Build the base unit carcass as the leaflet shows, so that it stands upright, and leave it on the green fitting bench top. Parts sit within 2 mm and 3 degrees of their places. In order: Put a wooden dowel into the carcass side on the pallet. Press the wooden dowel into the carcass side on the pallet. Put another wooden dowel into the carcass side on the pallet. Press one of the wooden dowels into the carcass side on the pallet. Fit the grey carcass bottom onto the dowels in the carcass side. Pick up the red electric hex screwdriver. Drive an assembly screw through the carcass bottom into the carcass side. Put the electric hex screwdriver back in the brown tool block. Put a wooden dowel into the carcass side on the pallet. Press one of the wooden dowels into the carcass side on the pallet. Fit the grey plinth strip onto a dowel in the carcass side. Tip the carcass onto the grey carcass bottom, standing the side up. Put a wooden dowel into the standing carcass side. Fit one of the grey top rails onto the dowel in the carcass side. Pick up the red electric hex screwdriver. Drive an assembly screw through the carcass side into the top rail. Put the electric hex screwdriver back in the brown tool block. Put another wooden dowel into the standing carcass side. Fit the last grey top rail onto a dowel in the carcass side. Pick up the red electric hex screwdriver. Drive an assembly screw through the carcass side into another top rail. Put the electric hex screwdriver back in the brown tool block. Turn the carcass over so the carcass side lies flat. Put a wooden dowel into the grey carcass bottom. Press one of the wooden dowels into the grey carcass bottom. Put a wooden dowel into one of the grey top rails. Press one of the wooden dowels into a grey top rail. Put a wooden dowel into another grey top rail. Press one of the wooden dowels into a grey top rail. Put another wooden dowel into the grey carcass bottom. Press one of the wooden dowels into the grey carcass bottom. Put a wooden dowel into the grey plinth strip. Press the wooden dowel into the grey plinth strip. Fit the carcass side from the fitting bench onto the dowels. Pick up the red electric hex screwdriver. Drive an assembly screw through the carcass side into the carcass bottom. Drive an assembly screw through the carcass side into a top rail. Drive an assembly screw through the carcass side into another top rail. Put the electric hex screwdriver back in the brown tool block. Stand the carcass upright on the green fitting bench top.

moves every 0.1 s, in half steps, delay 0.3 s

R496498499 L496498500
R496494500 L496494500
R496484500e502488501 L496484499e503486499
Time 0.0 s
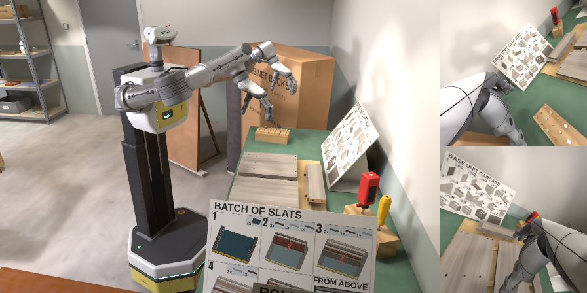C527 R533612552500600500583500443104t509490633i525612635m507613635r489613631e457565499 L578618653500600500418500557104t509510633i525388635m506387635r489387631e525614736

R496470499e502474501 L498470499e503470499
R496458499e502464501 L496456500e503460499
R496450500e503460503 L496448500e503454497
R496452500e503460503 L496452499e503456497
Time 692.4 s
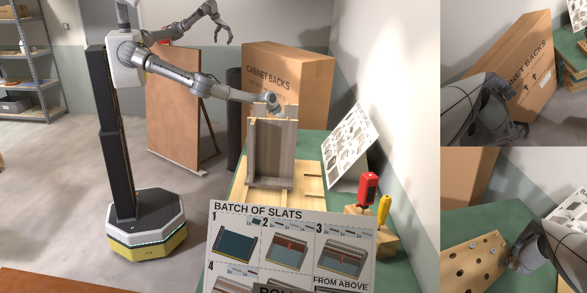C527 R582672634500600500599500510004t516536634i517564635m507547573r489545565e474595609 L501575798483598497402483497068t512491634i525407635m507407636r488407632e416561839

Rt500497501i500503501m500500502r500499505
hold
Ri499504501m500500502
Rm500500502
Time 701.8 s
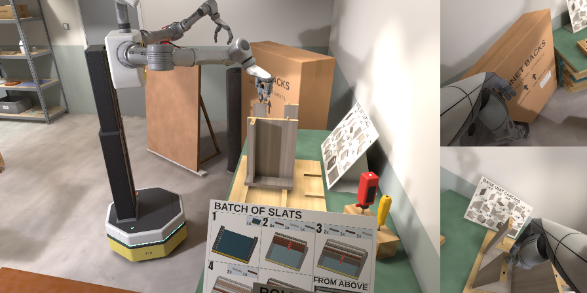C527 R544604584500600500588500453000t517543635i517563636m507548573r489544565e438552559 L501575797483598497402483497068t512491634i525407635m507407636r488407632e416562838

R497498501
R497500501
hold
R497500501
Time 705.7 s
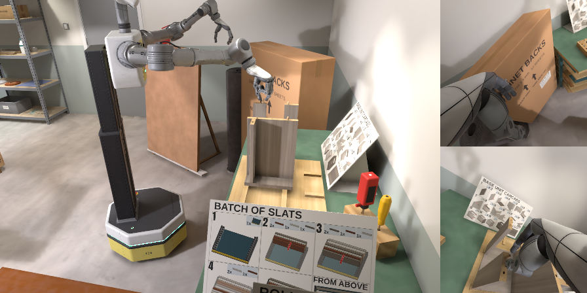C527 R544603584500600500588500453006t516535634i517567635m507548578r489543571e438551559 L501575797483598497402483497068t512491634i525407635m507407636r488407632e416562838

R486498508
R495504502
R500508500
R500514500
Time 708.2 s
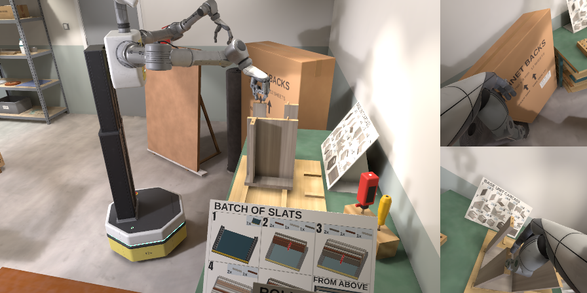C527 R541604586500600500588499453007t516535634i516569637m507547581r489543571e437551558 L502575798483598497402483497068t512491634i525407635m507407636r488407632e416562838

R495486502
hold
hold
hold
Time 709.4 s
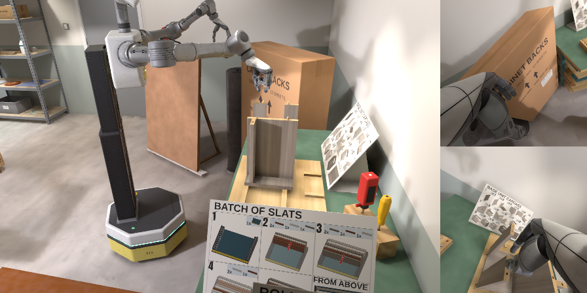C527 R547597597500600500591500458006t516534634i517567635m507547581r489543571e447549565 L495574805483598496402483492068t512491634i525407635m507407636r488407632e405561843

B500501530
hold
hold
hold
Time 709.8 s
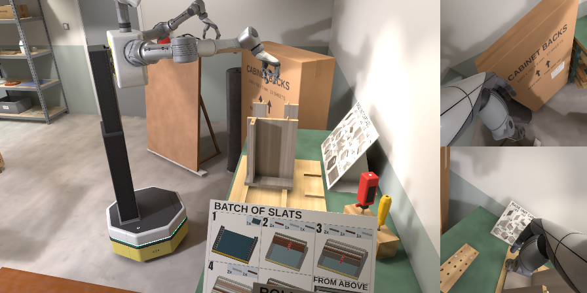C527 R559596628500600500596500472006t516534634i517567635m507547581r489543571e464549579 L477575826484598493404483477068t512491634i525407635m507407636r488407632e385561849

hold
hold
hold
hold
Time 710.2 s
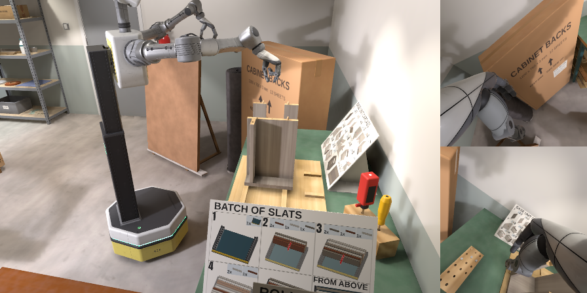C527 R560597628500600500596500473006t516534634i517567635m507547581r489543571e464549579 L476574826484598493404483476068t512491634i525407635m507407636r488407632e384561849

hold
hold
hold
R509524505500496500500
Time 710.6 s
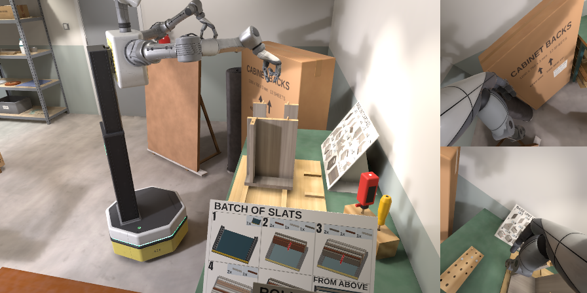C527 R560597629500600500596500473006t516534634i517567635m507547581r489543571e464549579 L476575827484598493404483477068t512491634i525407635m507407636r488407632e384561849

R519550512500490500500
R527572515500486500500
R532586517501486498500
R536594518501484498500
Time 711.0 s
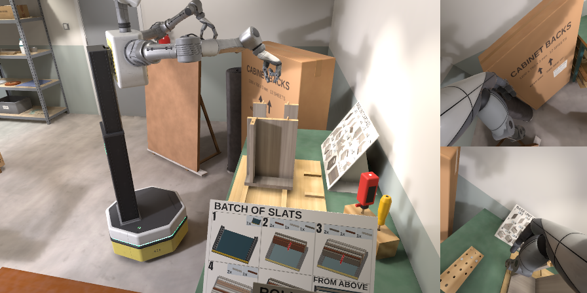C527 R561600629500600500597500475006t516534634i517567635m507547581r489543571e466551580 L476575827484598493404483477068t512491634i525407635m507407636r488407632e384561849

R536594518501484498500
R535592520501484498500
R535594520501482498500e529554537
R534594517499482497500
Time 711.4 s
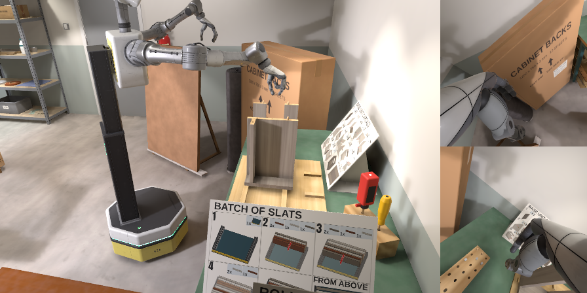C527 R569620633499600500599501486006t516534634i517567635m507547581r489543571e471563585 L476575827484598493404483477068t512491634i525407635m507407636r488407632e384561849

R536592518499484497500
R536592518501484498500
R531588519501484498500
R523578513501488496500
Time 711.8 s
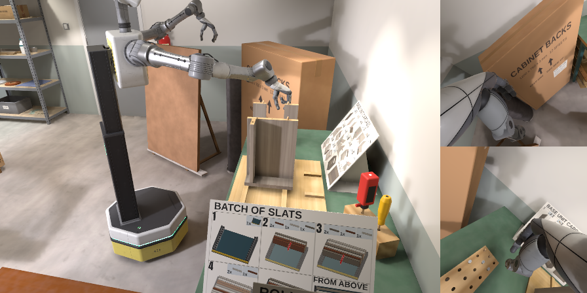C527 R578641637499600500600501499006t516534634i517567635m507547581r489543571e477575593 L476575827484598493404483477068t512491634i525407635m507407636r488407632e384561849

R514566508500494496500
R505550504
R499536502501498498500
R497518501
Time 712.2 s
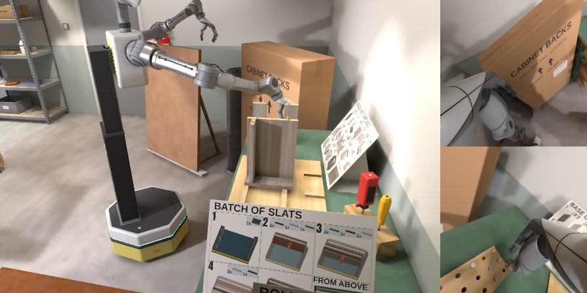C527 R584660641499600500600501509006t516534634i517567635m507547581r489543571e481586603 L476575827484598493404483477068t512491634i525407635m507407636r488407632e384561849

R497504501
hold
hold
R496508500e506504513
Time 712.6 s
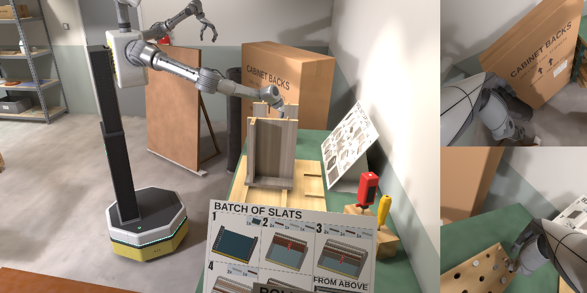C527 R585667641499600500599500511006t516534634i517567635m507547581r489543571e481589605 L476575827484598493404483477068t512491634i525407635m507407636r488407632e384561849

R496520500e506510517
R495520502
R495518502
hold
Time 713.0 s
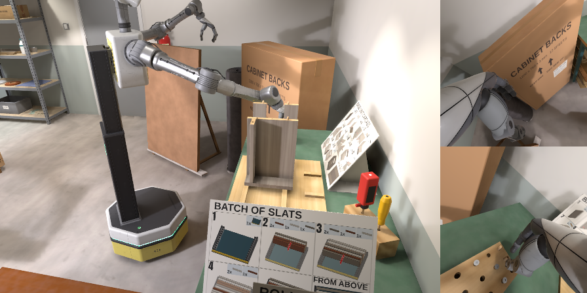C527 R585669641500600500599500511006t516534634i517567635m507547581r489543571e481590606 L476575827484598493404483477068t512491634i525407635m507407636r488407632e384561849

hold
hold
Rt500501500
Rt501504500i500497500
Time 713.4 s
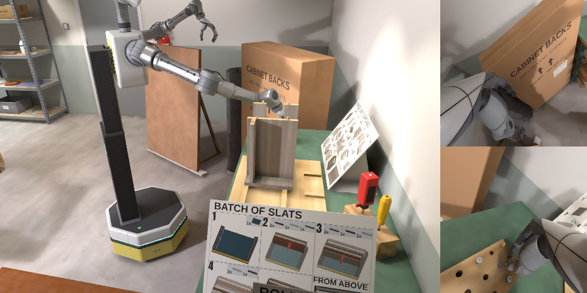C527 R585672641500600500599500511006t516534634i517567635m507547581r489543571e481592606 L476575827484598493404483477068t512491634i525407635m507407636r488407632e384561849

hold
R497498501t501504500i500496500
Rt500503500i500496500
Rt500503500i500496500
Rt500503500i500496500
Rt500499500i500499500
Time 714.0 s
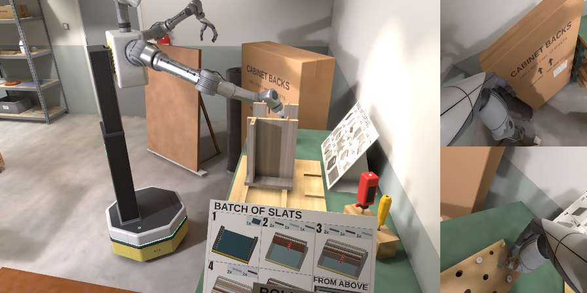C527 R585672641500600500599500511000t517539634i517563635m507547581r489543571e481592607 L476575827484598493404483477068t512491634i525407635m507407636r488407632e384561849

Rt500504498i501495498m500500498r500500499
Rt500507497i501493497m500500496r500500497
Rt501507498i501494498
Rm500500496r500500497
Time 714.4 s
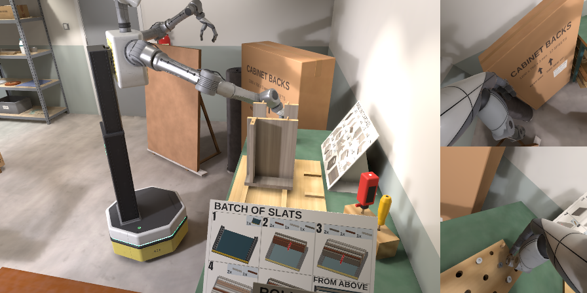C527 R585672641500600500599500511000t517539634i517561636m507547581r489543571e481592607 L476575827484598493404483477068t512491634i525407635m507407636r488407632e384561849

Rm500500497r500500497
Rm500500497r500500497
Rt500506498m500500497r500501497
hold
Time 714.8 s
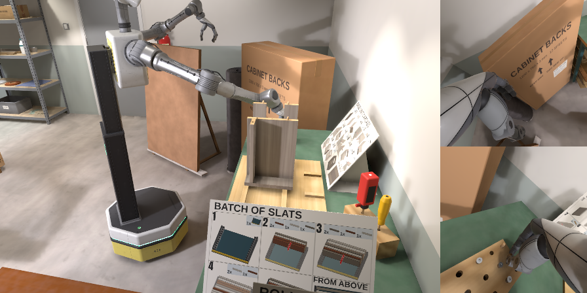C527 R585672641500600500599500511000t517540634i517560635m507547576r489543568e481592606 L476575827484598493404483477068t512491634i525407635m507407636r488407632e384561849

Rm500500497r500501498e498520510
Re491536512
Rt500506498m500501498r500501498e490544515
Re491544518
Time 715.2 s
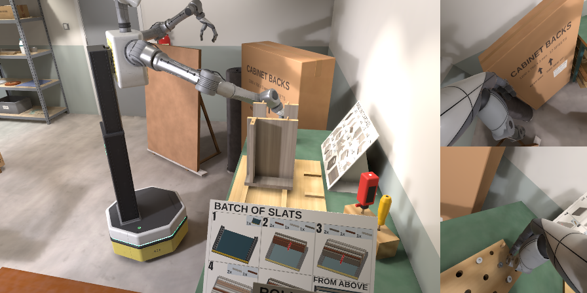C527 R585672641500600500599500511000t517541634i517560635m507547573r489544564e481593606 L476575827484598493404483477068t512491634i525407635m507407636r488407632e384561849

Re490544520
Re491544524
Re491542529
hold
